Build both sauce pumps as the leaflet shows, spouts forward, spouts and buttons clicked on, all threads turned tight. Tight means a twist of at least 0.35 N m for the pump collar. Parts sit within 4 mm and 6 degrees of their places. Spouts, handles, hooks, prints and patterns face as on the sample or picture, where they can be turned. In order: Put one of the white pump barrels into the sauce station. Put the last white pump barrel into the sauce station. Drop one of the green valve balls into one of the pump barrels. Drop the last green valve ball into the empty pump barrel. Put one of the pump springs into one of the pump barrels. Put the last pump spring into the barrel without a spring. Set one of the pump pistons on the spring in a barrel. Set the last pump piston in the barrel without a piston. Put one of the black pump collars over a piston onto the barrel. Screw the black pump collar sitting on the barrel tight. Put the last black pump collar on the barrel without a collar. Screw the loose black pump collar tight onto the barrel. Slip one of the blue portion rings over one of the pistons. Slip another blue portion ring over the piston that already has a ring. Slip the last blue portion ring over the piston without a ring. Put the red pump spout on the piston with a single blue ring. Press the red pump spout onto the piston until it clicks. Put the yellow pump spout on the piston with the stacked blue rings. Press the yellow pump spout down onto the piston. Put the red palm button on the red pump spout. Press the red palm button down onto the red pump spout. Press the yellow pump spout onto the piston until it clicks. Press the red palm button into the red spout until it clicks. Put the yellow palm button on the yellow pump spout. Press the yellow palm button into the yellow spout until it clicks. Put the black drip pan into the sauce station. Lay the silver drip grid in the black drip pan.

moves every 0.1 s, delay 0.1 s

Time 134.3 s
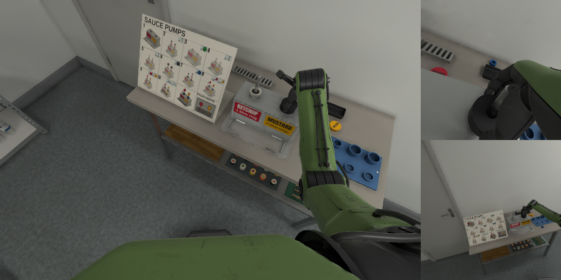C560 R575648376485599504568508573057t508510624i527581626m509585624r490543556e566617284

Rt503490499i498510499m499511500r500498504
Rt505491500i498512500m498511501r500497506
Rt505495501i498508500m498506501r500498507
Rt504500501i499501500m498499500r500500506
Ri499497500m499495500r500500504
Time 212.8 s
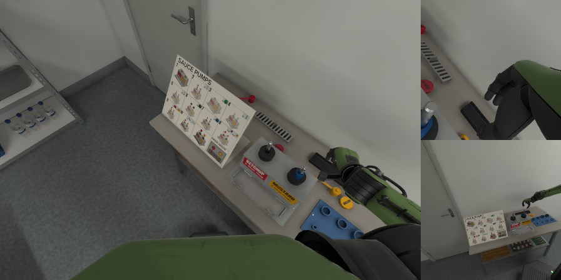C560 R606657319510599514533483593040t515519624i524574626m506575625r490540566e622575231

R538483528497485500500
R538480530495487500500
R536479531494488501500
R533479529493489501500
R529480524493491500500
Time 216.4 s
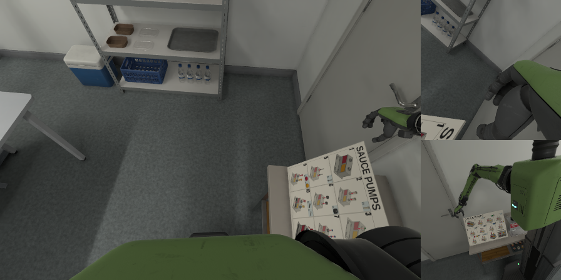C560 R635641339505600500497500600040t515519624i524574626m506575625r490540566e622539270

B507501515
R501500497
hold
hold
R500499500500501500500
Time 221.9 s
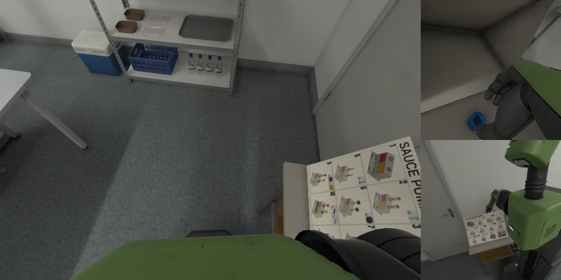C560 R648675256499600500456500590040t515519624i524574626m506575625r490540566e622569220

R499500500500501500500
R499503500500504500500
R499506499500506499500
R500510498500509499500
R500512499501511499500
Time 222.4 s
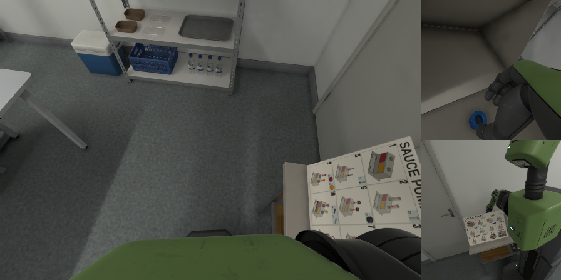C560 R648676256499600499461500592040t515519624i524574626m506575625r490540566e622570219

R500512499501510500500
R500511500500509500500
R500509500500508500500
R500507500500507500500
R500506500500505499500
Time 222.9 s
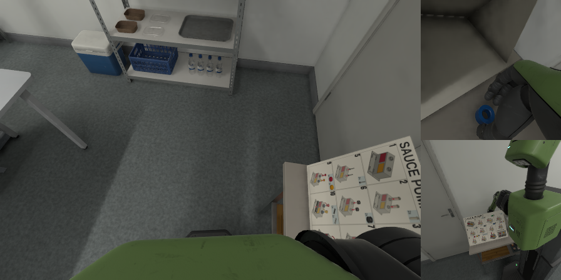C560 R648682255499600500479500598040t515519624i524574626m506575625r490540566e618576215

R499505500500504499500
R499502500500503500500
hold
R500500500
hold
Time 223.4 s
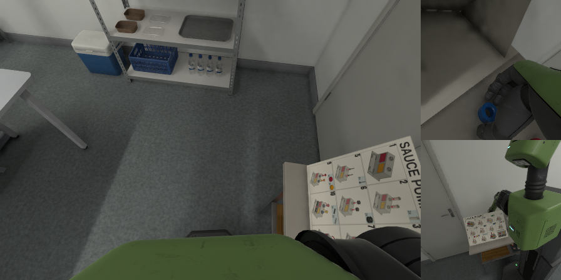C560 R648684255500600500485500599040t515519624i524574626m506574625r490540566e618577214

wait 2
Rt500506500i500494500m500495500
hold
Ri500493500m500495500
Rt500501500i500498500m500499500
Rt501516496i499491498m500492498r500500499
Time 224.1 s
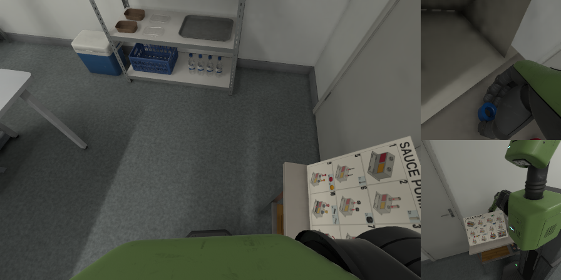C560 R648684255500600500485500599029t515525625i524568626m506569625r490540566e618577214

Rt503530490i498484495m500485495r500500497
Rt503529489i498484495m500486494
Rt501519494i498490497m500490496r500500497
Rt500510497i499495498m500495498r500500497
Rt500504499i499498499m500498499
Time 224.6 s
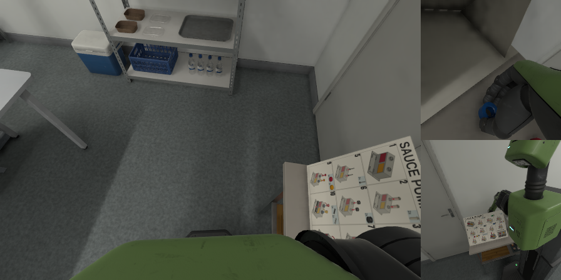C560 R648684255500600500485500599022t515529624i524565625m507567625r490540562e618577214

Rt500502500m500499500r500500497
Rt500502500i499499500r500501498
R500498500500498500500t501503499
R500495500500495499500i500498500r500502499
R501490502500493500500t501505499i500497500m500497499r500501500
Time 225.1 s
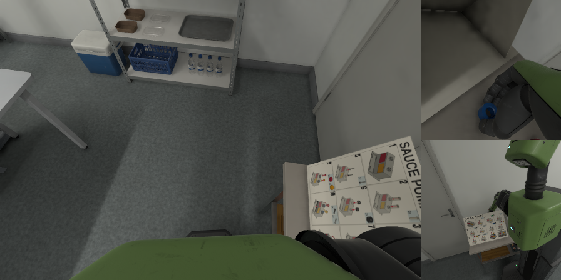C560 R648683255500600500481500598024t516528624i523566625m507568625r490541558e618576215

R501485507500491501500t500506499i500496499m499496499
R503481518501491501500t500507499
R505478532501494502500r500500499
R507476542501499503500t501506499
R506477546501502504500t501505499i500498500m500498499
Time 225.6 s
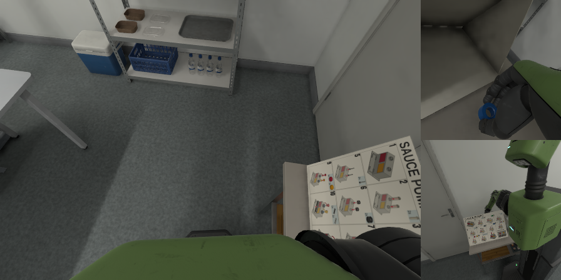C560 R650673268497600501470498595023t515528624i524565625m506567625r490542558e623570224

R505478546501504503500t500504499r500500501
R505478546502505503500t500503499
R504477545502506502500r500500502
R503477546502507502500
R502477545502508502500r500499501
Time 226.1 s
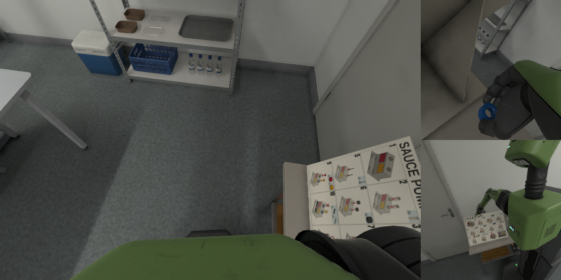C560 R653661293492600504480494598024t515527624i524565625m506567625r490542560e626564236

R502476545502508502500
R501476545503507501500t500505499
R500476545503508500500
R498476545504509499500
R496476544505509498500
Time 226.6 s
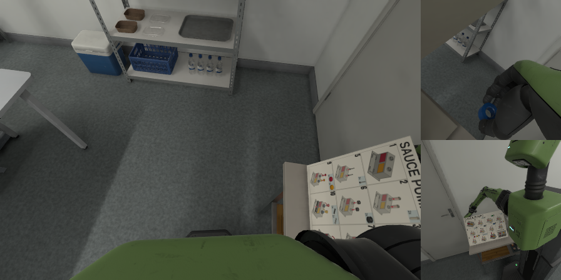C560 R653649316491599509493490599024t515527624i524565625m506567625r490541560e627558244

R493477544507510496500
R490478543509511495500
R488480539510511494500
R487484532510511494500t501506499r500501499
R487488523509510495500t501507499
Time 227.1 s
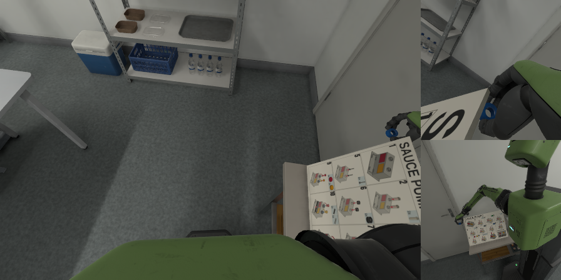C560 R648636341504596526513474596024t515527624i524566625m506567625r490541560e627554248

R490491515506507497500t500505500
R494494508504504498500t500504500
Rt500503499r500499501
Rm501498500
Rt500503499i499499500m501499500
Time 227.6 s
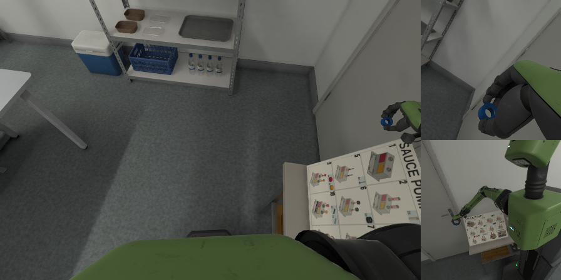C560 R645634345509594532519467592024t515527624i524566626m506567625r490541560e627557247

Rt500502500r500500502
B497500498
Rt500502500r500500502 B490500490
Rm500499500r500500502 B479500479
Rt500501500 B468501468
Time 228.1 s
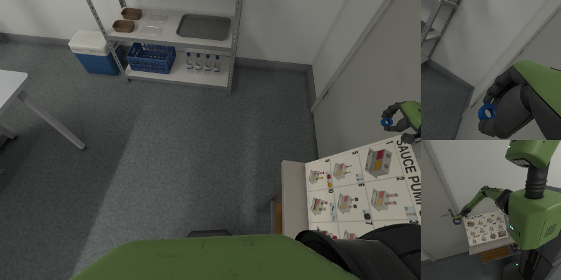C560 R645634345509594531519467593025t515527625i524566626m507567625r490541562e627556247

R501498495 B457502459
Rr500499501 B449502451
B443503446
R499499499 B438503440
Rr500500501 B435504438
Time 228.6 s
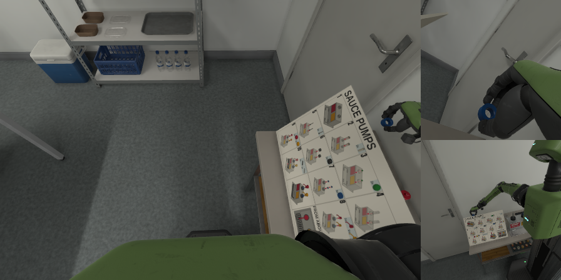C560 R645634345509594532519467593025t515526625i523566626m507567625r490540564e627557246

B434504436
B436504437
B439504441
B444503446
B450502453
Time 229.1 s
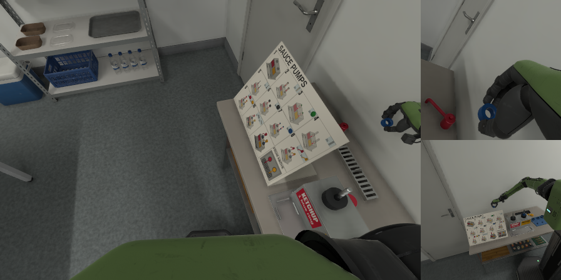C560 R645634345509594532519467592025t515526625i523566626m507567625r490540565e626557247

B458502461
B468501468
B478501480
R498501504 B490501491
B494501499
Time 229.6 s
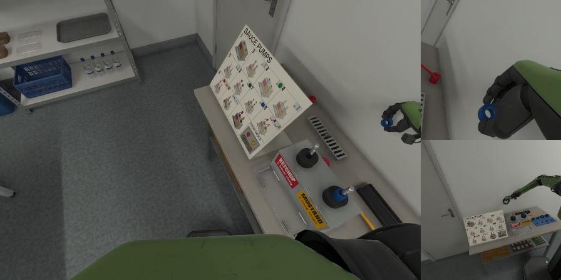C560 R645634346509594532519467592025t515526625i523566626m507567625r490540565e626557249

R498500504 B489501503
B477500507
B465500513
B455500518
B447499521
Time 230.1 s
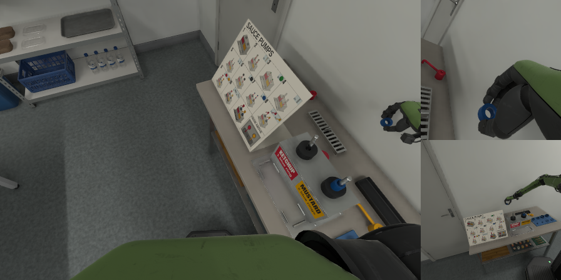C560 R645634345509594532519467593025t515526625i523566626m507567625r490540565e627557249

B441499524
B437499524
B435498525
B434498526
B436498523
